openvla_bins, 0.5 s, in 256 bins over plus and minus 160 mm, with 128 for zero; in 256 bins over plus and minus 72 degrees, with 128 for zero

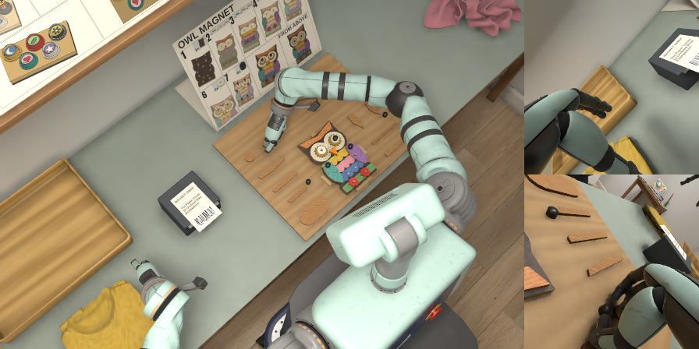R 34 -87 1566, -2 38 93, -51 79 -33, 13, tips 15 21 91, 14 58 92, 6 37 62. L -236 236 1238, -1 38 93, 67 69 -27, 81, tips 13 10 103, 18 -89 104, 3 -90 105. Base. Camera 1431, 2 -38 -93

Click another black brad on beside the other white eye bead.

128 129 132 128 128 128 25 128 131 128 128 124 128 128 128 128 128 128 128 128 128 128 255 128 128 128 128 128 128 128 128 128 128 128 128
